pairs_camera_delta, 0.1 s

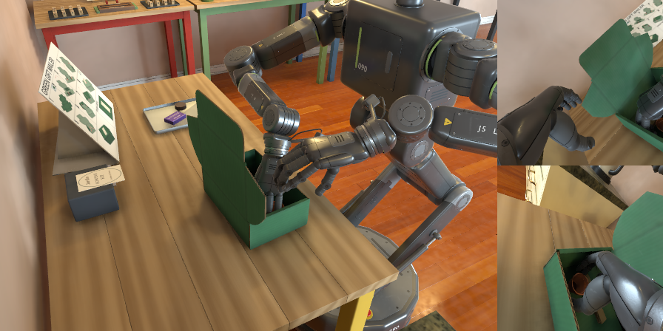R 69 109 954, 1 81 59, -25 57 -78, 56, tips 15 11 124, 24 82 126, 6 82 125, -10 40 63, -21 39 59. L 98 35 722, -39 76 51, 92 26 30, 73, tips 15 -3 124, 21 -91 126, 4 -91 125, -13 -91 122, -27 -92 108. Base. Camera 1463, -1 -81 -59

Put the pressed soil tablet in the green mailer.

R: position x=+0 y=+0 z=+0 grip=-1 thumb thumb_x=+0 thumb_y=+0 thumb_z=+0 index index_x=+0 index_y=+0 index_z=+0 middle middle_x=+0 middle_y=+0 middle_z=+0 ring ring_x=+0 ring_y=+0 ring_z=+3 little little_x=+0 little_y=+0 little_z=+1 | L: position x=+0 y=+0 z=+0 rotation rx=-0.1 ry=+0.0 rz=+0.0 grip=-1 thumb thumb_x=+0 thumb_y=+0 thumb_z=+0 index index_x=+0 index_y=+0 index_z=+0 middle middle_x=+0 middle_y=+0 middle_z=+0 ring ring_x=+0 ring_y=+0 ring_z=+0 little little_x=+0 little_y=-1 little_z=+0 | base forward=+0 left=+0 turn_left=+0.0
